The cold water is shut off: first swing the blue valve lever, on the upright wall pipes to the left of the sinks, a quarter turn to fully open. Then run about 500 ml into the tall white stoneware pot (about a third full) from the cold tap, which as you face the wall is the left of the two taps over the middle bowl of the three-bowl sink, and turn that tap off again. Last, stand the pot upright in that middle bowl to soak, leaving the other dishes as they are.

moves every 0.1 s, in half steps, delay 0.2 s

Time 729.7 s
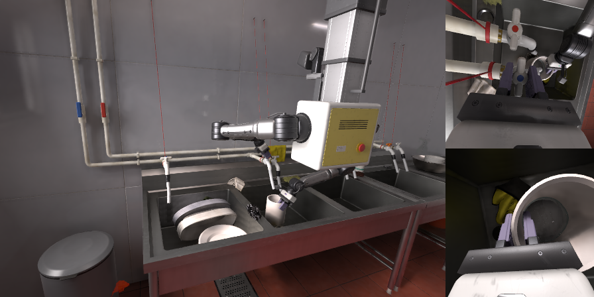C514 R598671556446582481464498593017e698603577 L582601604555582517531499405026e500549539

L498498502500500500500
hold
hold
hold
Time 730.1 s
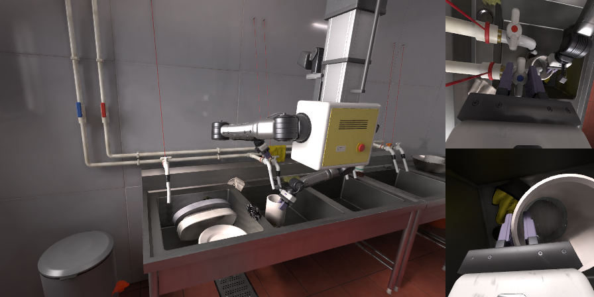C514 R598671556446582481464498593017e698603577 L582601604555582517530499405025e500549539

hold
hold
hold
hold
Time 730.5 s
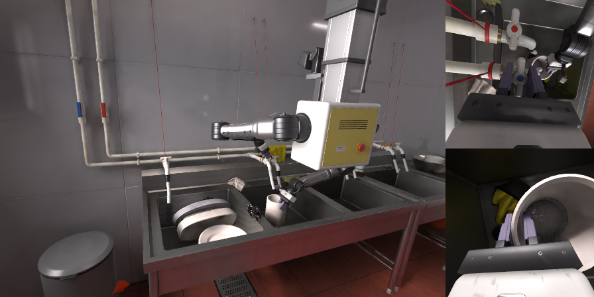C514 R598671556446582481464498593017e697603577 L582601604555582517530499405025e500549539

R502492506 L498500502500500500523
R516496505
R534500504 L496498504502502502500
R558508504
